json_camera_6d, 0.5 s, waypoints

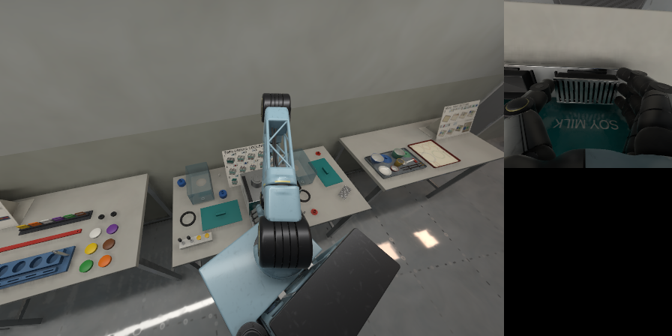R 81 328 1144, -2 59 81, -96 20 -17, 116, tips 0 -73 176, 30 58 178, 0 66 178, -30 66 178. Base. Camera 1158, 0 -63 -78
{"arm": {"position": [0.081, 0.328, 1.144], "rotation": [0.265, 0.781, -0.565, -0.964, 0.203, -0.171], "gripper": 0.116, "thumb": [0.000, -0.073, 0.176], "index": [0.030, 0.058, 0.178], "middle": [0.000, 0.066, 0.178], "ring": [-0.030, 0.066, 0.178]}, "base": [0.000, 0.000, 0.000]}

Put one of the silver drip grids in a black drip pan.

{"arm": {"position": [0.081, 0.328, 1.144], "rotation": [0.264, 0.782, -0.565, -0.964, 0.201, -0.172], "gripper": 0.129, "thumb": [0.000, -0.080, 0.176], "index": [0.030, 0.068, 0.178], "middle": [0.000, 0.074, 0.178], "ring": [-0.030, 0.074, 0.178]}, "base": [0.000, 0.000, 0.000]}
